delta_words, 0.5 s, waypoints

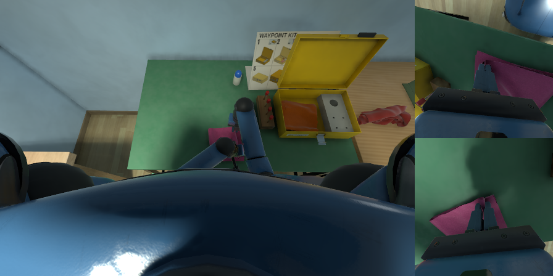R 149 803 362, -1 100 -1, 99 1 -16, 9. L 154 802 222, 39 91 12, -92 39 0, 2. Base. Head 0 69. Camera 834, 0 93 36, 100 0 0

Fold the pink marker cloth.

R right 0 tipaway 0 open 21 L right 0 open 28 B500500500
